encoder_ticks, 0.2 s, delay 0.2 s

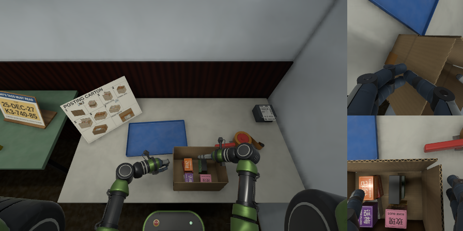R joints 16 -15 109 47 -93 66, 427 -211 180, 34 8 -94, 8 -100 -5, 126, tips 0 -75 146, 12 74 147, -12 74 147. L joints -4 -24 104 76 -58 87, 381 43 166, 27 -48 -84, 34 -76 55, 0, tips 0 6 146, 12 -6 147, -12 -6 147. Torso joints 785. Base. Head 0 55. Camera 104 0 1020, 57 0 -82, 0 -100 0
2227,1883,3292,2580,994,2797,126,0,-75,146,12,74,147,-12,74,147,1998,1781,3230,2916,1390,3033,0,0,6,146,12,-6,147,-12,-6,147,785,0,0,2048,2049,2674

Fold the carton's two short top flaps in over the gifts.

2196,1877,3301,2578,1014,2821,126,0,-75,146,12,74,147,-12,74,147,1897,1793,3234,2901,1482,3083,0,0,-1,142,12,-1,144,-12,0,144,785,0,0,2048,2050,2674
